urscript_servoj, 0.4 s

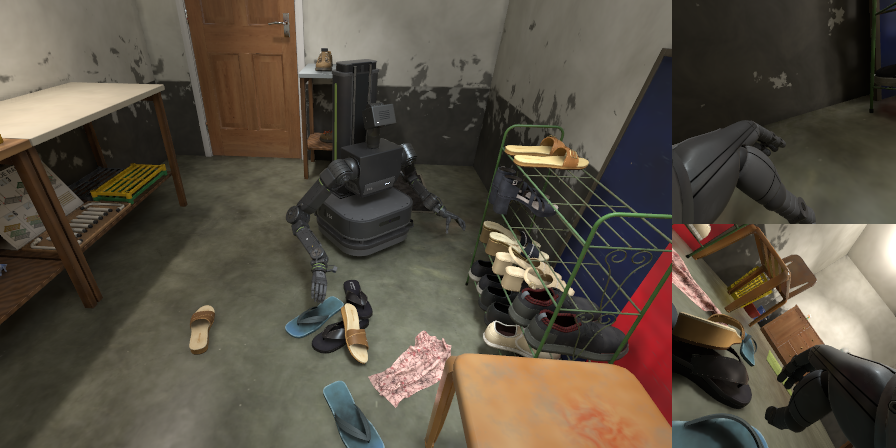R joints -26 37 18 103 -25 -28 56, 431 -544 115, 44 -46 -77, 77 -25 59, 31, tips 12 17 104, 18 61 105, 4 61 105, -10 62 102, -23 63 92. L joints -42 35 6 129 -23 -51 104, 355 369 94, 53 -10 -84, -53 -82 -23, 78, tips 13 7 104, 17 -83 106, 3 -86 105, -11 -86 102, -23 -82 89. Torso joints 12. Base. Camera 1380 -1096 1166, -71 47 -53, 55 84 1
servoj([-0.4580, 0.6423, 0.3148, 1.8035, -0.4387, -0.4909, 0.9760]) # right
rq_move(156) # right
set_thumb([0.012, 0.017, 0.104]) # right
set_index([0.018, 0.061, 0.105]) # right
set_middle([0.004, 0.061, 0.105]) # right
set_ring([-0.010, 0.062, 0.102]) # right
set_little([-0.023, 0.063, 0.092]) # right
servoj([-0.7353, 0.6146, 0.0969, 2.2580, -0.4041, -0.8867, 1.8218]) # left
rq_move(7) # left
set_thumb([0.013, 0.007, 0.104]) # left
set_index([0.017, -0.083, 0.106]) # left
set_middle([0.003, -0.086, 0.105]) # left
set_ring([-0.011, -0.086, 0.102]) # left
set_little([-0.023, -0.082, 0.089]) # left
set_torso([0.012])
set_base([0.000, 0.000, 0.0000])

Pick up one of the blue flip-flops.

servoj([-0.3462, 0.4921, 0.3314, 1.6167, -0.6157, -0.3243, 0.9896]) # right
rq_move(157) # right
set_middle([0.003, 0.060, 0.105]) # right
rq_move(6) # left
set_thumb([0.013, 0.006, 0.104]) # left
set_index([0.018, -0.087, 0.105]) # left
set_little([-0.024, -0.085, 0.087]) # left
